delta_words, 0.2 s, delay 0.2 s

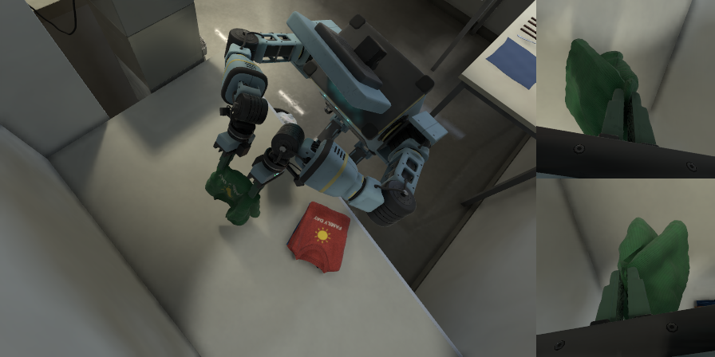R -69 799 382, -36 87 -35, 63 50 60, 7. L 25 801 296, -36 87 -34, -62 -50 -60, 6. Base. Camera 1117, 7 92 39, 100 -8 0

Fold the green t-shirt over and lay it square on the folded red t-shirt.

R right 2 up 1 near 1 tipaway 0 open 1 L right 2 up 1 near 1 tipaway 0 close 1 B478553596
